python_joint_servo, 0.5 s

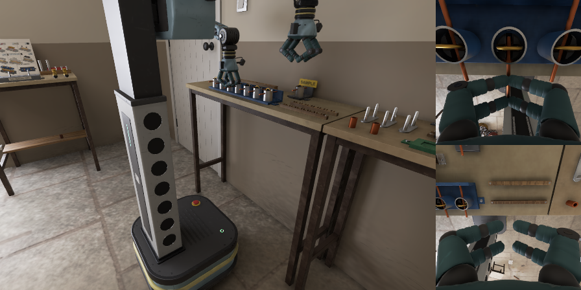R joints 105 73 -108 131 -89 84 -33, 364 -253 983, -1 1 -100, 0 -100 -1, 12, tips 19 -14 109, 19 14 109, -19 14 109, -19 -14 109. L joints 79 35 -108 123 -111 75 2, 323 77 854, 0 0 -100, 0 -100 0, 0, tips 19 6 110, 19 -6 109, -19 -6 108, -19 6 109. Torso joints 729. Base. Camera -316 -757 1063, 51 74 -43, 82 -57 -1
right.servo_j([1.828, 1.280, -1.891, 2.283, -1.557, 1.465, -0.577])
right.gripper.move(0.012)
right.move_thumb(0.019, -0.014, 0.109)
right.move_index(0.019, 0.014, 0.109)
right.move_middle(-0.019, 0.014, 0.109)
right.move_ring(-0.019, -0.014, 0.109)
left.servo_j([1.386, 0.604, -1.887, 2.139, -1.937, 1.307, 0.035])
left.gripper.move(0.000)
left.move_thumb(0.019, 0.006, 0.110)
left.move_index(0.019, -0.006, 0.109)
left.move_middle(-0.019, -0.006, 0.108)
left.move_ring(-0.019, 0.006, 0.109)
torso.move(0.729)
base.move(0.000, 0.000, 0.000)

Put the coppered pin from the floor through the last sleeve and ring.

right.gripper.move(0.011)
right.move_index(0.019, 0.013, 0.109)
right.move_middle(-0.019, 0.013, 0.109)
right.move_ring(-0.019, -0.013, 0.108)
left.servo_j([1.389, 0.600, -1.877, 2.101, -1.919, 1.302, -0.001])
left.move_thumb(0.019, -0.003, 0.103)
left.move_index(0.019, 0.007, 0.099)
left.move_middle(-0.019, 0.008, 0.095)
left.move_ring(-0.019, -0.007, 0.097)
